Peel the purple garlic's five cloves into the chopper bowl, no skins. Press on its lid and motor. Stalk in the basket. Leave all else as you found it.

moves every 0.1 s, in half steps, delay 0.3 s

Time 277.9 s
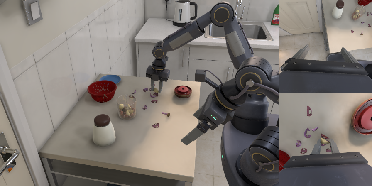C533 R509677532492600504592509463030e577575516 L526620388451584524543500590110e620590335

R456424447497512492500
R451438441497514494500
R444452435497514494500
R439472429497516496500
R436488424498518500500
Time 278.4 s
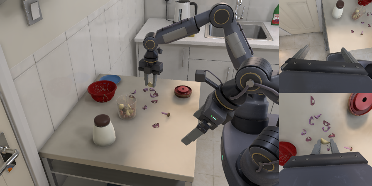C533 R501662522498600501589503455030e574575510 L526620388451584524543500590110e620590335

R433494420500520502500
R431494421500518502500
R431494419500518500500
R436500426500518500500
R457520451498512502500
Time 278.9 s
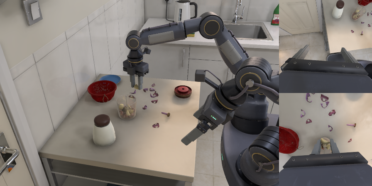C533 R483654502501600500581500441030e560582499 L526620388451584524543500590110e620590335

R480540479498504502500
R495530495
R500512500
hold
hold
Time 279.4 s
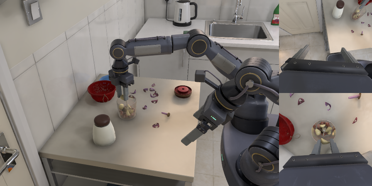C533 R469658486500600500573500432030e548596490 L526620388451584524543500590110e620590335

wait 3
R505500503
hold
R503498504
hold
hold
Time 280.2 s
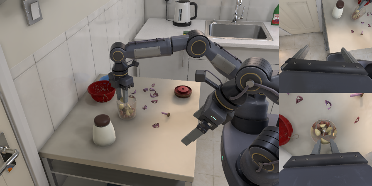C533 R469660486500600500573500432030e547596490 L526620388451584524543500590110e620590335

R502500502500500500512
hold
hold
hold
hold
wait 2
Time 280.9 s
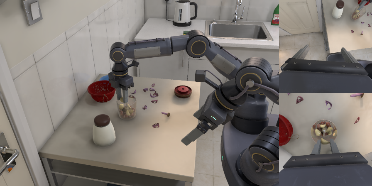C533 R469660487500600500573500432036e547596490 L526620388451584524543500590110e620590335

hold
R511464506500494500540
R523438514502486500540
R550458528506470497540
R577498544509454494539
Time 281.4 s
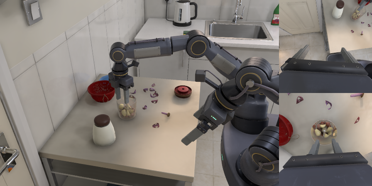C533 R469660487501600500574499432049e547596490 L526620388451584524543500590110e620590335

R586514552509446494500
R589516556509444494500e568444541
R591516555511442496500
R586516552512444498500
R586516552510446498500
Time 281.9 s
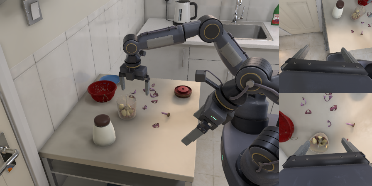C533 R486655497502600507593500464110e560583494 L526620388451584524543500590110e620590335

R588516552510446498500
R588516552512444500500
R588518552513444502500
R588518552511446502500
R588516554509446503500
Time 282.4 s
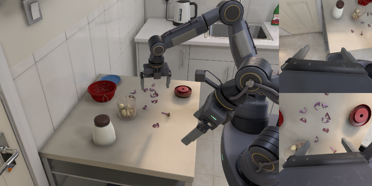C533 R509659511497598518599500517110e580570505 L526620388451584524543500590110e620590335

R588516552509444505500
R590518553509444507500
R588516552507446507500
R579514547507450507500
R550510530505466505500
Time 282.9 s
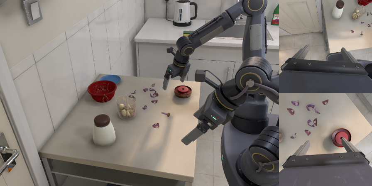C533 R533664526481596521576500565110e607566516 L526620388451584524543500590110e620590335

R520504513
hold
hold
hold
hold
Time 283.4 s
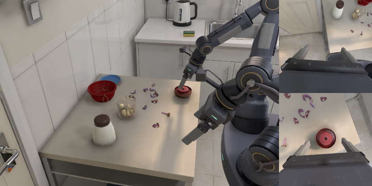C533 R547667534471594518553500585110e628567519 L526619388451584524543500590110e620590335

hold
hold
R498500498
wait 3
R495528505
R487554508
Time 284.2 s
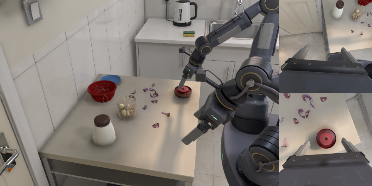C533 R546667534471594518554500584110e627567519 L526619388451584524543500590110e620590335

R488558510
R491546508
R496526503
hold
hold
